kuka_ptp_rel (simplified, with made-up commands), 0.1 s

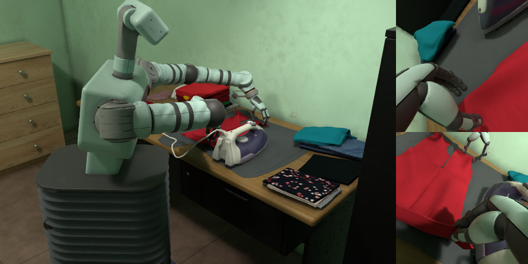R joints 103 -7 -91 77 -147 69 -103, 352 285 53, -16 14 -98, 86 50 -7, 0, tips 12 36 105, 19 44 106, 4 40 105. L joints 54 69 -45 45 137 -69 -51, 586 523 35, 3 4 -100, -76 65 1, 42, tips 13 -12 105, 17 -66 106, 3 -67 105. Torso joints 182. Camera 331 -1213 788, -2 91 -42, 100 2 -1

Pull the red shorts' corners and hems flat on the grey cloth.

L: PTP_REL {A1 -1.08, A2 0.45, A3 0.07, A4 1.71, A5 -0.96, A6 2.35, A7 -0.07}
L: GRIP(41.6)
